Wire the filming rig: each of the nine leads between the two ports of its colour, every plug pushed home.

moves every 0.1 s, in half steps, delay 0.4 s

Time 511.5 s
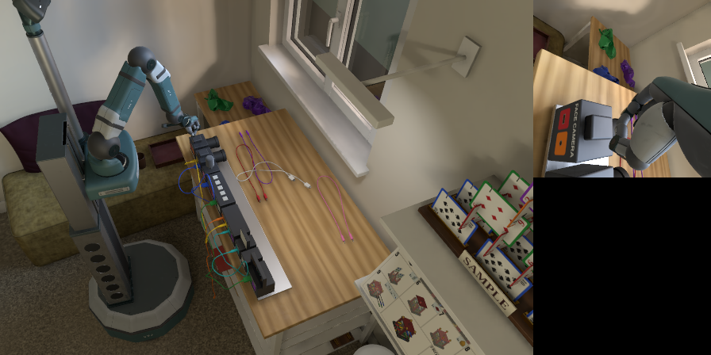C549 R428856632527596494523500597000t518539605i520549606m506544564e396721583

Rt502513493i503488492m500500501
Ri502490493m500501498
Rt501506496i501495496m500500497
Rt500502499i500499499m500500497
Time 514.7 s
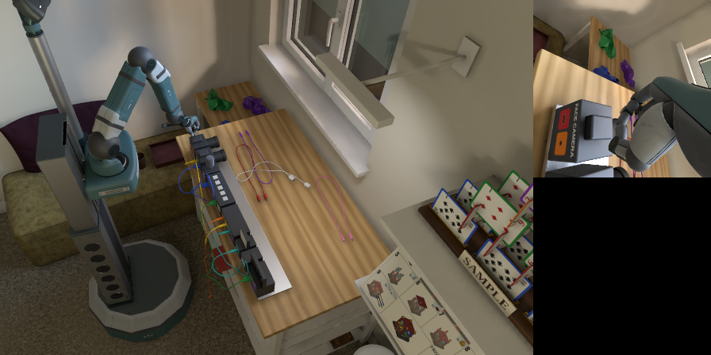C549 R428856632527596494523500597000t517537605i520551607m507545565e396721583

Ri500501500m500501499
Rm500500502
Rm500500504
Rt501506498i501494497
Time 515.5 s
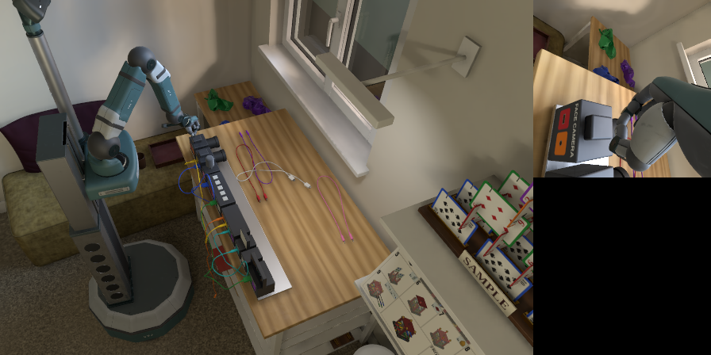C549 R428856632527596494523500597000t517537605i520551607m507544564e396721583

Rt501500500i500499499m500500498
R502488496497504505500t501498500i500503500m500500501
R504474486494508511500t500492502i498512501m500498504
R508458469490518516500t500488501i498519501m500500506
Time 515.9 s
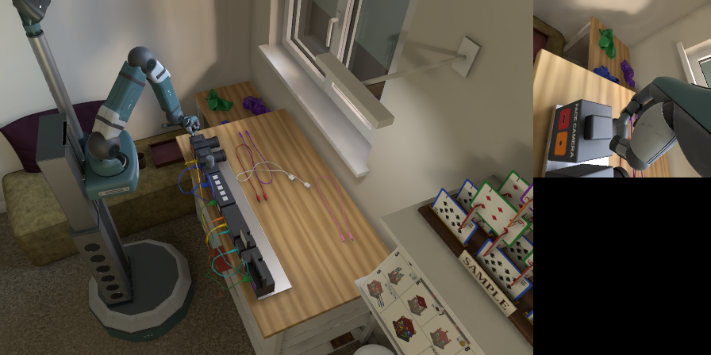C549 R428856632527596494523500597000t517539605i520550607m507544565e396721583

R509448450489528523500t499488501i498517501m500500505
R512448428488538526500i499510500m500500506
R513454412491544526500m499500506
R513464403493548525500
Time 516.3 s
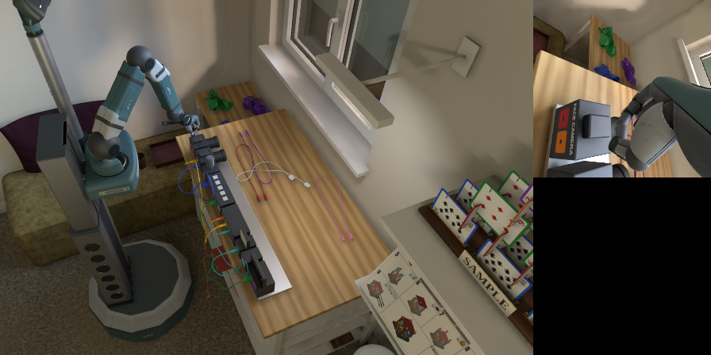C549 R428854631523597491526503597000t518536605i519553607m507544565e395719581

R513468400494550524500i500499500
R513470403494550521500
R513472403494550521500
R513474403496552520500
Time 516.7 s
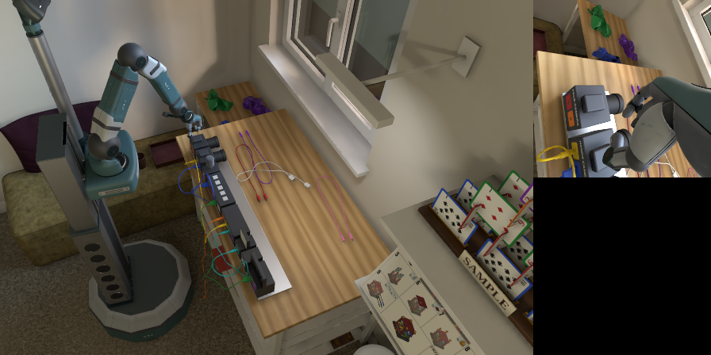C549 R429843617501598481548516586017t517525606i517570608m507543572e392709568

R515476405496552520500
R516484406498552515500
R517494408501552513500
R519504409501554510500
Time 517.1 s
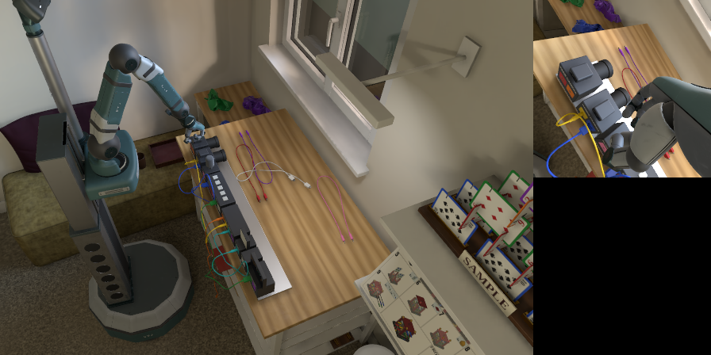C549 R430837597478596481572529563017t517524606i517569608m506544574e389702556

R520512408502554509500
R521516412502552506500
R519516419503548503500
R515512436503538503500
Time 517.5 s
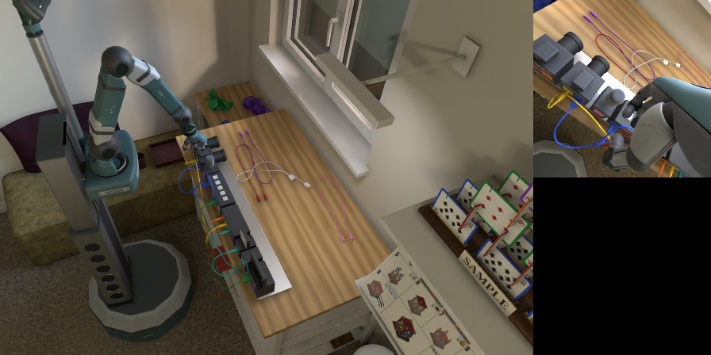C549 R432833580463592491586538535017t517524606i517569608m506544574e387699546

R510508454501526502500
R506506473500512500500
R502504487500504500500
hold
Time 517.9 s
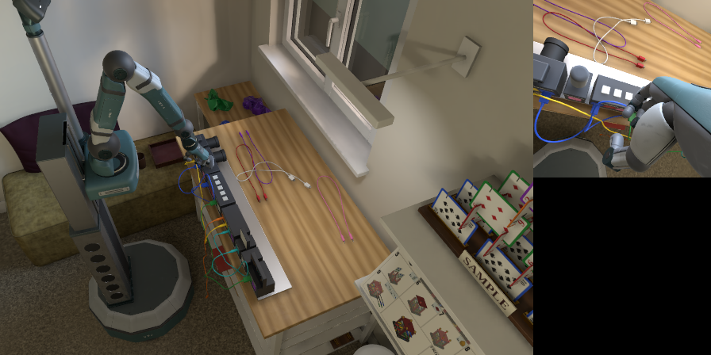C549 R435836562458590511590543497017t517524606i517569608m506544574e390699540

hold
hold
hold
hold
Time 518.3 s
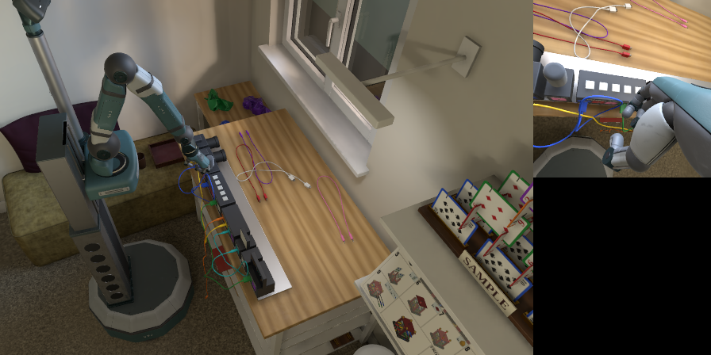C549 R436837556458589517589544486017t517524606i517569608m506544574e392699538

hold
hold
B497500500
B487500500
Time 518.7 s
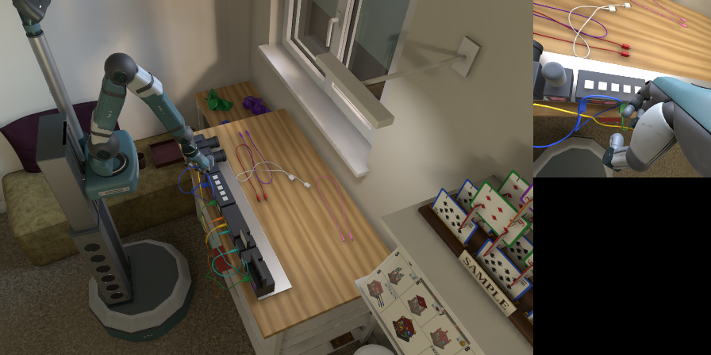C549 R437837556458589517589544486017t517524606i517569608m506544574e392700538

B471500500
B458500500
R493496498 B451500500
B452500500
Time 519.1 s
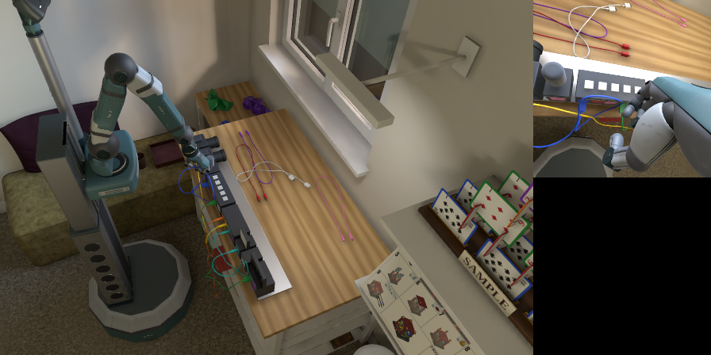C549 R436837555458589517589544486017t517524606i517569608m506544574e392700538

B461500500
B476500500
hold
hold
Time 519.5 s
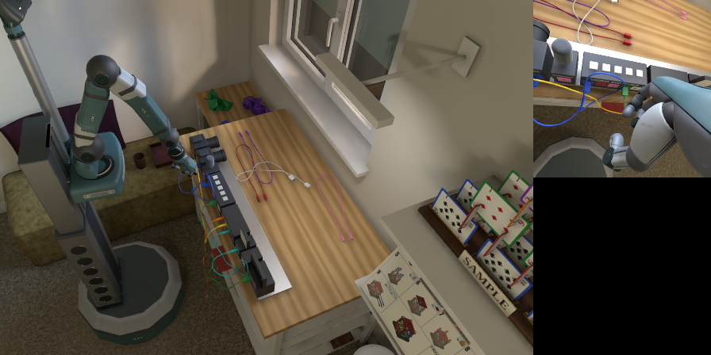C549 R421837551458589517589544486017t517524606i517569608m506544574e376699533

hold
hold
hold
hold
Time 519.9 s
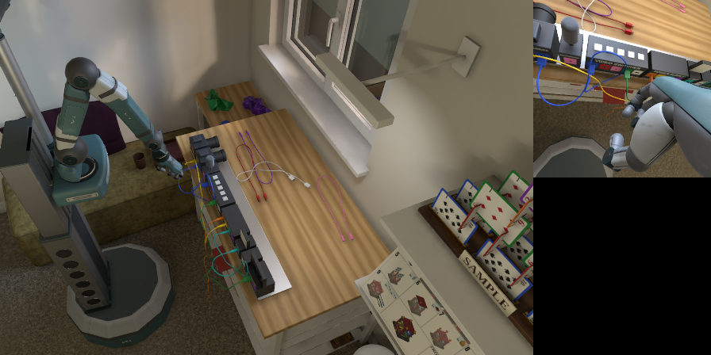C549 R409837547459590517589544486017t517524606i517569608m506544574e365699530

hold
hold
hold
hold
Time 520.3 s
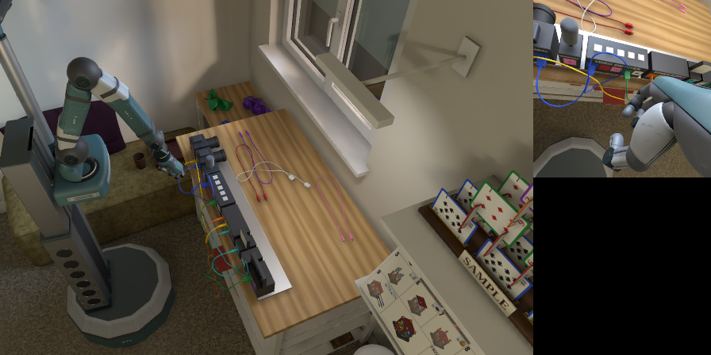C549 R410837548459589517589544486017t517524606i517569608m506544574e365699530

hold
hold
hold
hold
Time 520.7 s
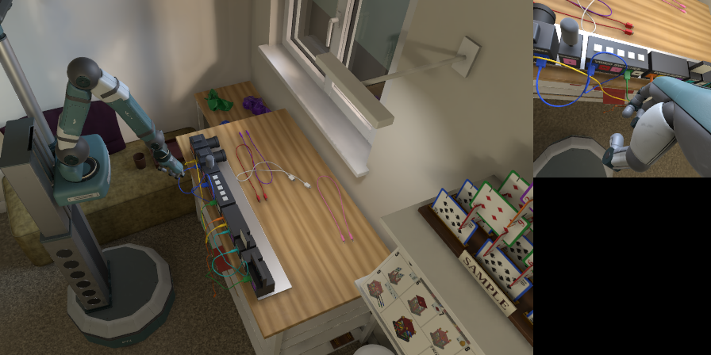C549 R410837548458589517589544486017t517524606i517569608m506544574e365699530

hold
hold
hold
hold
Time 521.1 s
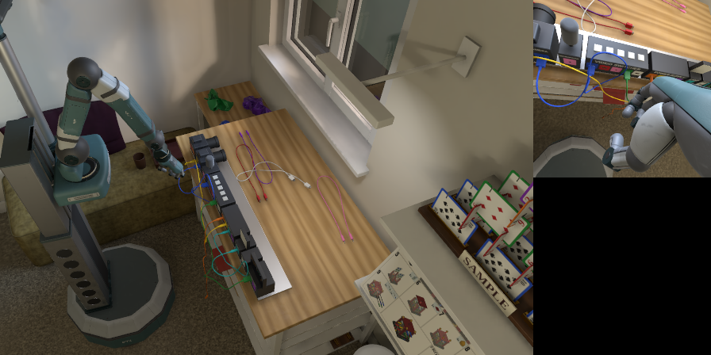C549 R410837548458589517589544486017t517524606i517569608m506544574e365699530

hold
R498514489500508500500
R494532476501516502500
R490556455503528503500
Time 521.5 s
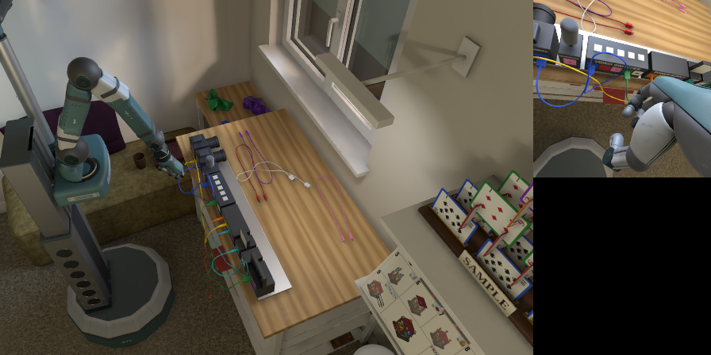C549 R410837548458589517589544486017t517524606i517569608m506544574e365699530

R487578440503540503500
R483592429504548505500
R484598424504552502500
R488604426504550502500
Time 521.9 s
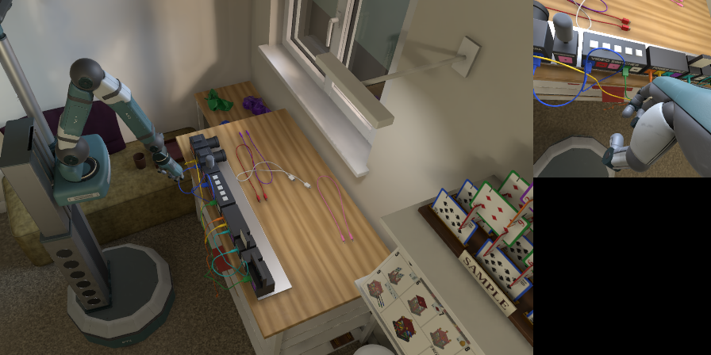C549 R410840545459589519588544481017t517524606i517569608m506544574e369701530

R493606429503546500500
R500610436503540500500
R507612441502534499500
R511614445502532499500
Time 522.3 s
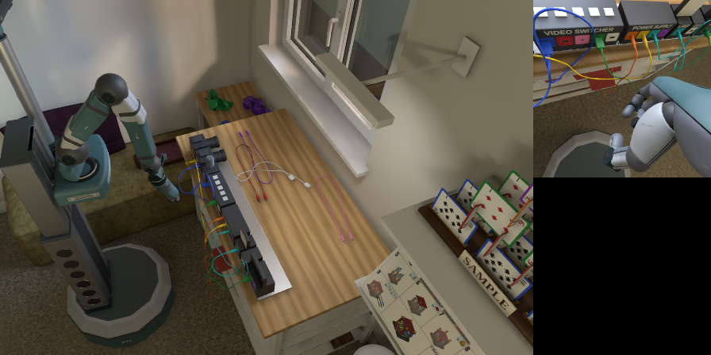C549 R407856534464587533577548458017t517524606i517569608m506544574e388712524

R510614448502530499500
R511616458500524497500
R513618467500516494500
R514620474499512493500
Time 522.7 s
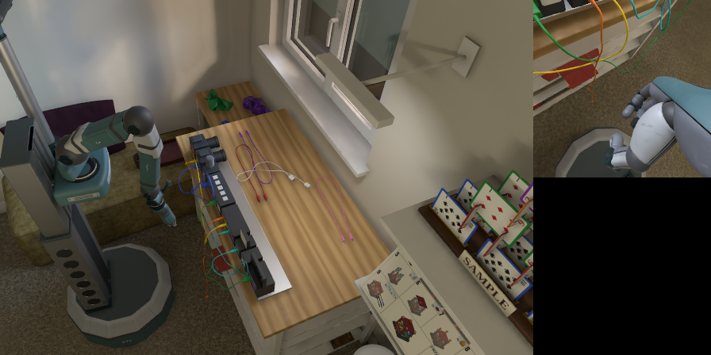C549 R407879522476586545559550437017t517524606i517569608m506544574e407735512

R515618481499508493500
R514614485499504493500
R514604488499504493500
R511578491498504494500
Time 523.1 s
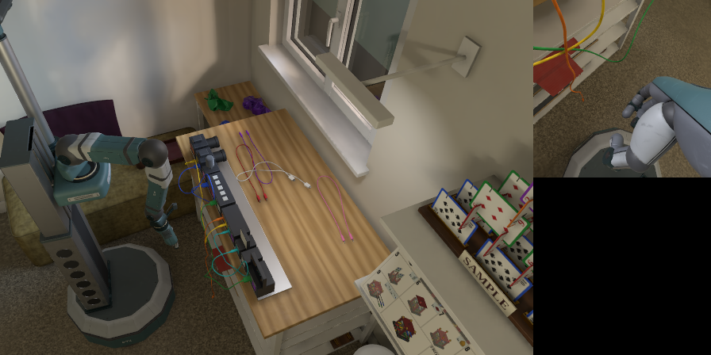C549 R410905513486586550546550427017t517524606i517569608m506544574e415762502

R506550492499502496500
R503524495
hold
hold
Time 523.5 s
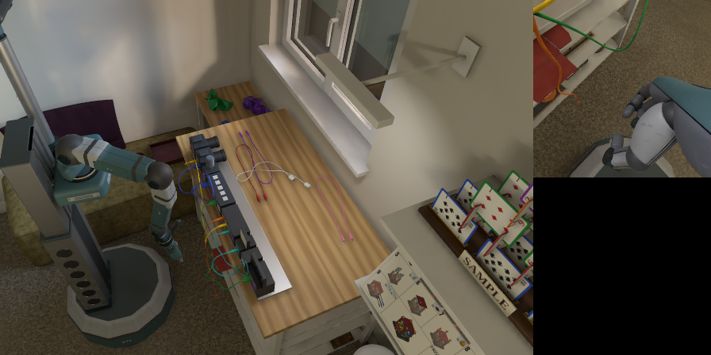C549 R413930510492586550544548424017t517524606i517569608m506544574e416787500

hold
hold
hold
hold
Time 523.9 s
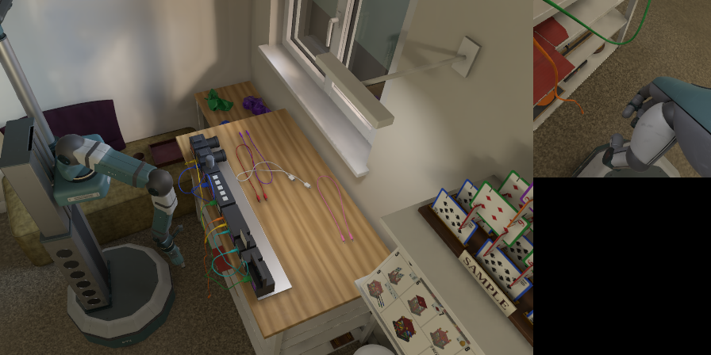C549 R415939509495587549545546423017t517524606i517569608m506544574e415794499

hold
hold
hold
hold
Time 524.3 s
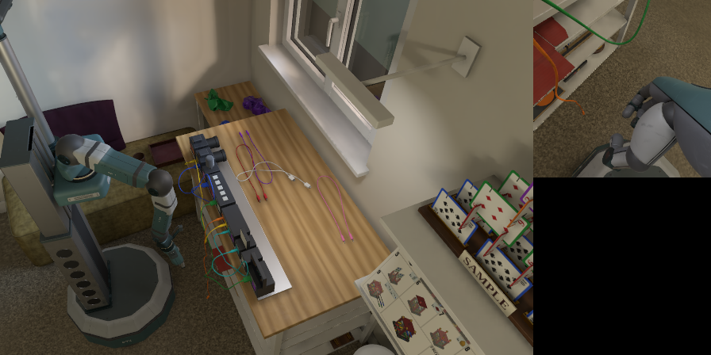C549 R415939509495587549545546423017t517524606i517569608m506544574e415794499

hold
hold
hold
hold
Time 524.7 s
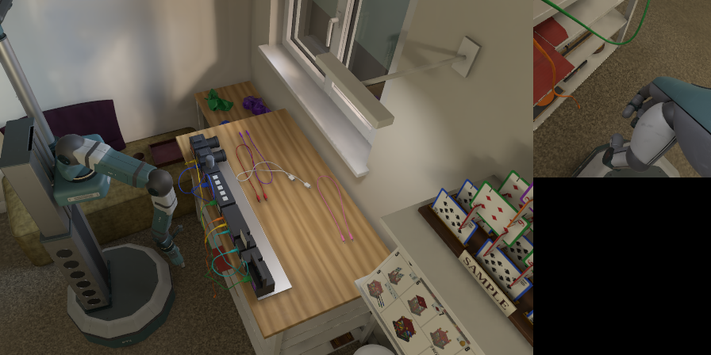C549 R415939508495587549545546423017t517524606i517569608m506544574e415794499

hold
hold
hold
hold
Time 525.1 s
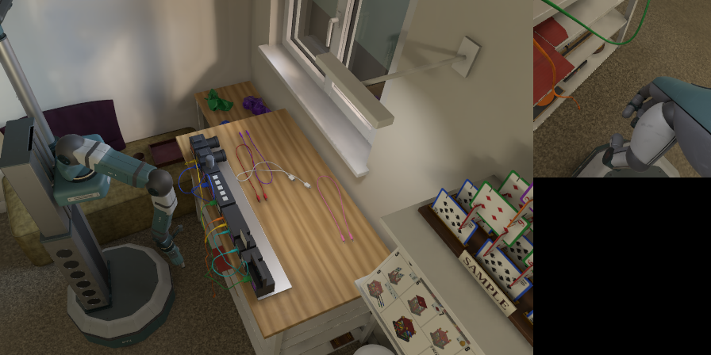C549 R415939509495587549545546423017t517524606i517569608m506544574e415794499

hold
hold
hold
hold
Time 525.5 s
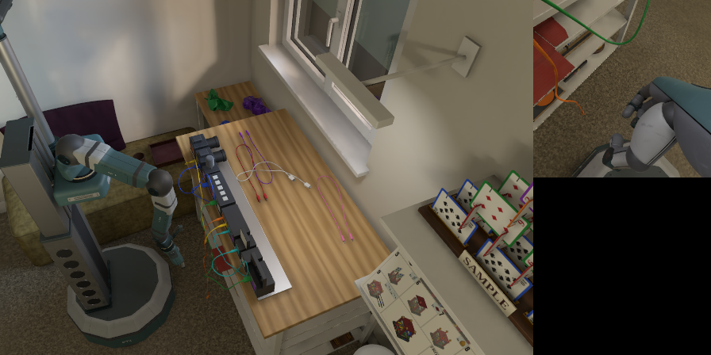C549 R415939509495587549545546423017t517524606i517569608m506544574e415794499

hold
hold
hold
hold
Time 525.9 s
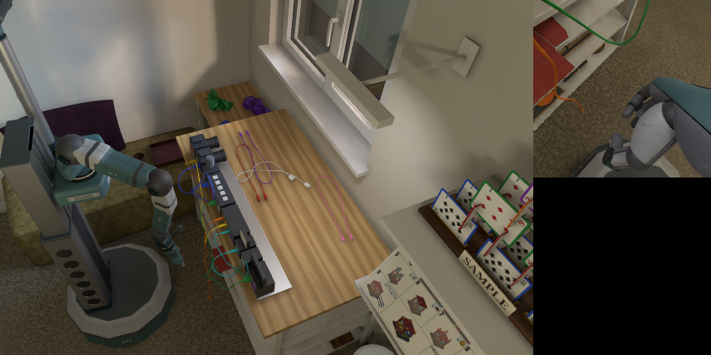C549 R415939509495587549545546423017t517524606i517569608m506544574e415794499

hold
hold
hold
hold
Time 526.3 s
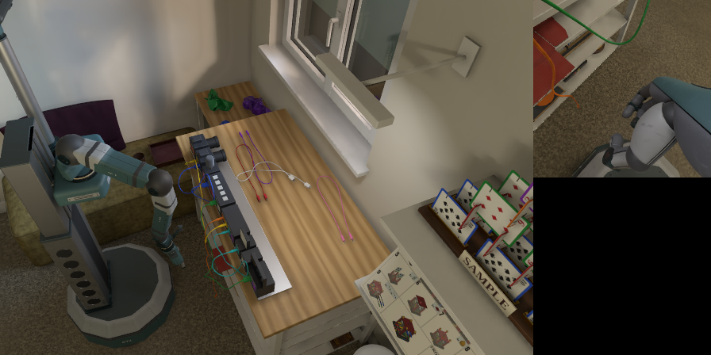C549 R415939509495587549545546423017t517524606i517569608m506544574e415794499

hold
hold
hold
hold
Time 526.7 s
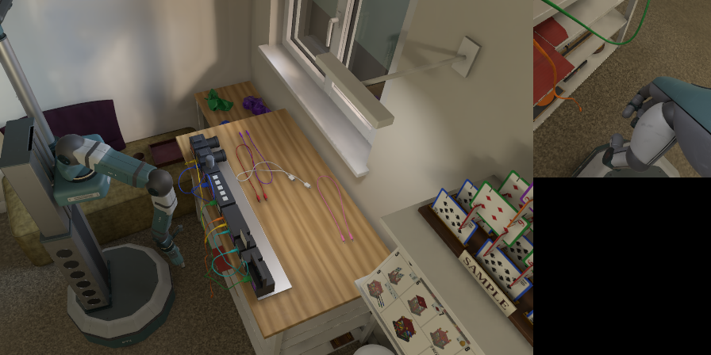C549 R415939509495587549545546423017t517524606i517569608m506544574e415794499

hold
hold
hold
hold
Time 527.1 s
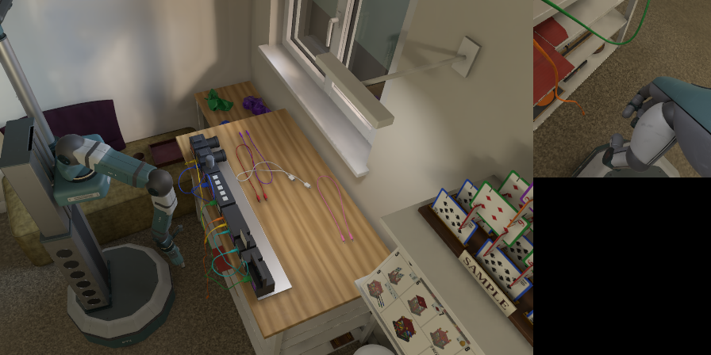C549 R415939509495587549545546423017t517524606i517569608m506544574e415794499

hold
hold
hold
hold
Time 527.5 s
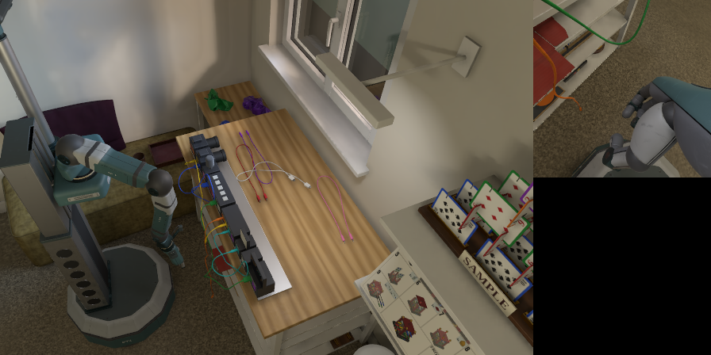C549 R415939509495587549545546423017t517524606i517569608m506544574e415794499

R500504500
R500508500e500508500
R500514500e500516500
R500522500e500522500
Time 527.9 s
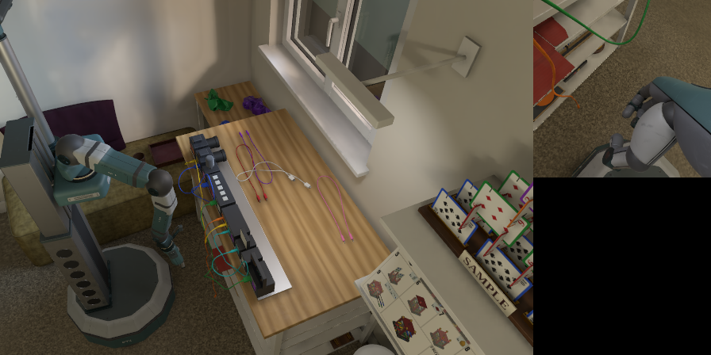C549 R415939509495587549545546423017t517524606i517569608m506544574e415794499

R500528500e500528500
R500534500e500534500
R500540500e500540500
R500546500e500546500
